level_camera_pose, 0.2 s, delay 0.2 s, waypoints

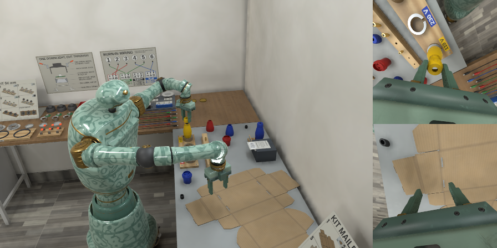R 83 935 1046, 0 100 0, 88 0 48, 66. L -55 886 1615, -1 100 0, -74 -1 67, 34. Base. Camera 1045, -3 49 87, 100 6 0
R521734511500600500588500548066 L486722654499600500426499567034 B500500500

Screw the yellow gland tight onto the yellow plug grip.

R521734511500600500588500547066 L486725654500600500428500569025
